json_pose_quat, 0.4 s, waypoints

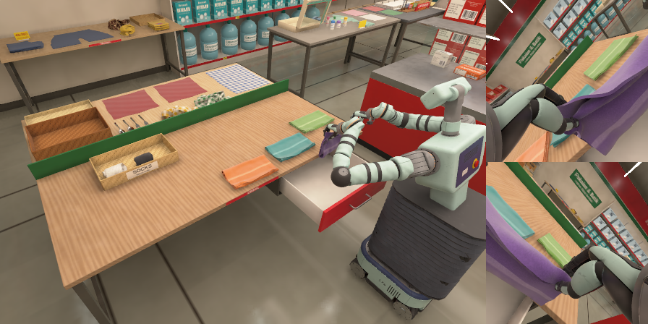R 562 31 909, 24 -1 -97, 97 -1 24, 9, tips 12 26 104, 17 46 105, 4 48 105. L 561 249 910, 25 0 -97, -97 0 -25, 5, tips 13 -27 105, 17 -45 105, 4 -45 106. Base. Camera -214 1388 1814, 62 -45 -64, -59 -81 0
{"right": {"position": [0.562, 0.031, 0.909], "rotation": [0.089, 0.704, 0.699, 0.085], "gripper": 0.009, "thumb": [0.012, 0.026, 0.104], "index": [0.017, 0.046, 0.105], "middle": [0.004, 0.048, 0.105]}, "left": {"position": [0.561, 0.249, 0.910], "rotation": [0.088, -0.700, 0.703, -0.090], "gripper": 0.005, "thumb": [0.013, -0.027, 0.105], "index": [0.017, -0.045, 0.105], "middle": [0.004, -0.045, 0.106]}, "base": [0.000, 0.000, 0.000]}

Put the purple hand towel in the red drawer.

{"right": {"position": [0.556, 0.113, 0.845], "rotation": [0.088, 0.704, 0.700, 0.087], "gripper": 0.000, "thumb": [0.015, 0.047, 0.096], "index": [0.017, 0.033, 0.099], "middle": [0.004, 0.040, 0.101]}, "left": {"position": [0.556, 0.331, 0.847], "rotation": [0.089, -0.701, 0.702, -0.088], "gripper": 0.000, "thumb": [0.015, -0.051, 0.095], "index": [0.017, -0.031, 0.099], "middle": [0.004, -0.036, 0.101]}}
